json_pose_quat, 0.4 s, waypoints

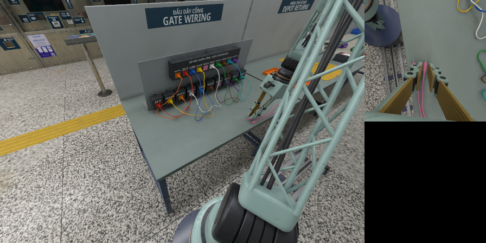R 411 -545 45, 8 29 -96, 96 -28 -1, 17. Base. Head -29 44. Camera 52 170 630, 62 -35 -70, -48 -88 0
{"arm": {"position": [0.411, -0.545, 0.045], "rotation": [0.092, -0.791, -0.594, -0.118], "gripper": 0.017}, "base": [0.000, 0.000, 0.000], "head": [-0.505, 0.776]}

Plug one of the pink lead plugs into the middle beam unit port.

{"arm": {"position": [0.410, -0.548, 0.028], "rotation": [0.089, -0.792, -0.593, -0.116]}}
